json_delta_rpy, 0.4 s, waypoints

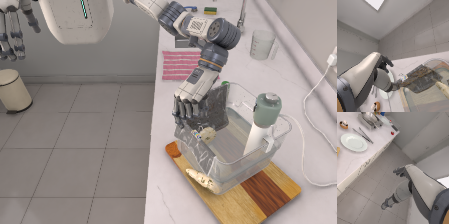R 512 23 480, 0 0 -100, 100 0 0, 96, tips 15 -12 123, 21 106 124, 4 106 125, -13 107 122, -28 104 102. L 572 384 269, 23 12 -97, -48 88 0, 36, tips 15 -12 124, 15 -82 125, 6 -44 74, -10 -40 66, -21 -39 60. Camera 1025 299 730, -72 3 -69, 7 100 -2

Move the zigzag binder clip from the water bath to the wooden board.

{"right": {"position": {"x": -0.1, "y": 0.0, "z": 0.1}}, "left": {"position": {"x": 0.7, "y": 8.2, "z": -12.8}, "rotation": {"roll": 0.2, "pitch": -0.3, "yaw": 0.1}, "grip": 0.31, "thumb": {"thumb_x": 0.0, "thumb_y": -5.0, "thumb_z": 0.0}, "index": {"index_x": 0.0, "index_y": 5.0, "index_z": 0.0}, "middle": {"middle_x": 0.0, "middle_y": -0.3, "middle_z": 0.4}, "ring": {"ring_x": -0.1, "ring_y": -0.1, "ring_z": 0.4}, "little": {"little_x": 0.3, "little_y": 0.0, "little_z": 0.1}}}
